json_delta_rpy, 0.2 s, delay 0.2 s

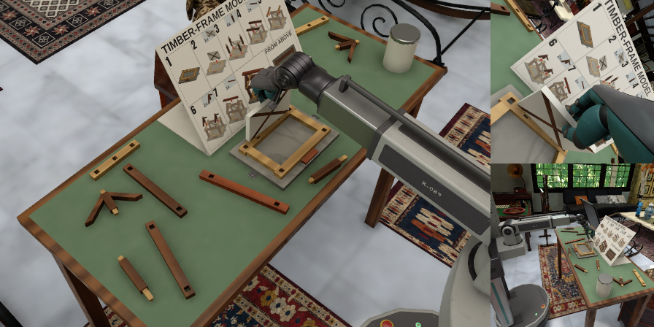R 722 -252 137, -9 -25 -96, 97 -26 -2, 10, tips 16 34 122, 24 59 122, 6 59 123, -8 30 70, -17 31 62. Base. Camera 311 738 1188, 27 -57 -78, -90 -44 0

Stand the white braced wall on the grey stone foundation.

{"arm": {"position": {"x": 0.0, "y": -0.3, "z": -0.7}, "grip": 0.00, "thumb": {"thumb_x": 0.5, "thumb_y": -1.1, "thumb_z": 0.3}, "index": {"index_x": -0.4, "index_y": 0.5, "index_z": -0.2}, "middle": {"middle_x": 0.2, "middle_y": 0.8, "middle_z": -0.3}, "ring": {"ring_x": -0.5, "ring_y": 0.4, "ring_z": -3.2}, "little": {"little_x": -1.0, "little_y": 0.8, "little_z": -2.5}}}
